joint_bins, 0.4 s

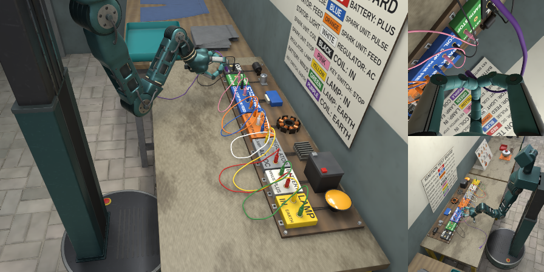R joints -39 9 131 -20 -112 7, 494 216 159, 92 23 -32, 27 25 93, 1, tips 0 -6 133, 9 5 137, -9 5 137. Torso joints 637. Base. Camera 233 -894 755, 13 75 -65, 99 -14 3

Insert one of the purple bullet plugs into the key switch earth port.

115 182 51 149 127 200 0 128 128 128 128 128 128 128 128 128 128 128 128 128
